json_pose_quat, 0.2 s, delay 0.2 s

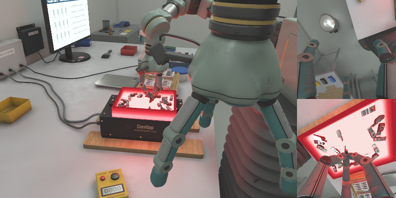R 493 -132 159, 0 0 -100, 55 -83 0, 0, tips 0 -8 146, 6 5 147, -7 3 146. L 399 390 326, 0 0 -100, 0 -100 0, 142, tips 0 82 147, 71 -41 147, -71 -41 147. Base. Camera 477 626 517, 4 -89 -45, -100 -5 2
{"right": {"position": [0.493, -0.132, 0.159], "rotation": [0.001, 0.958, 0.288, 0.001], "gripper": 0.000, "thumb": [0.000, -0.008, 0.146], "index": [0.006, 0.005, 0.147], "middle": [-0.007, 0.003, 0.146]}, "left": {"position": [0.399, 0.390, 0.326], "rotation": [0.000, 1.000, 0.000, -0.001], "gripper": 0.142, "thumb": [0.000, 0.082, 0.147], "index": [0.071, -0.041, 0.147], "middle": [-0.071, -0.041, 0.147]}, "base": [0.000, 0.000, 0.000]}

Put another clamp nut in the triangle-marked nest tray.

{"right": {"position": [0.493, -0.132, 0.173], "thumb": [0.000, -0.001, 0.142], "index": [-0.005, -0.003, 0.140], "middle": [0.002, -0.001, 0.141]}}
